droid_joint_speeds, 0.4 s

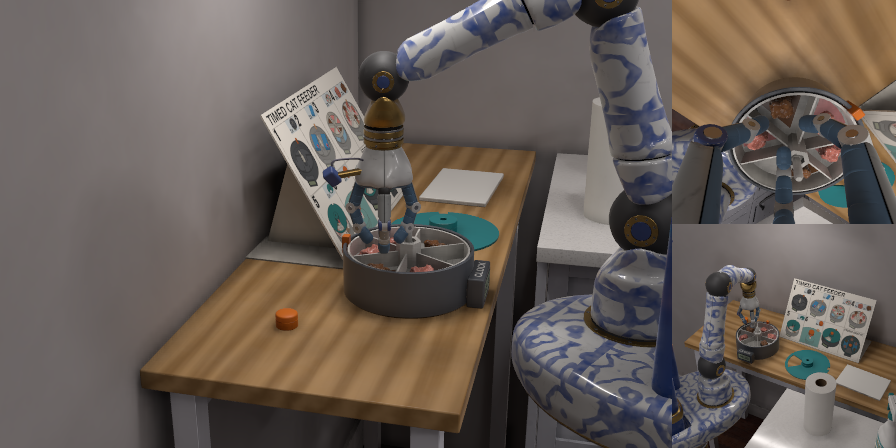R joints -13 10 23 109 -5 62 87, 385 218 112, 0 -1 -100, 66 -76 1, 38, tips 0 -27 147, 24 14 147, -23 13 147. Torso joints 512. Base. Camera -459 1245 641, 63 -69 -36, -74 -67 -2

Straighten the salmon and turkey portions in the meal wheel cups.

[0.00, 0.06, -0.02, 0.04, 0.00, -0.10, 0.08, 0.73, 0.000, 0.000, 0.000, 0.000, 0.000, 0.000, 0.000, 0.000, 0.000, 0.000, 0.000, 0.000, 0.000]
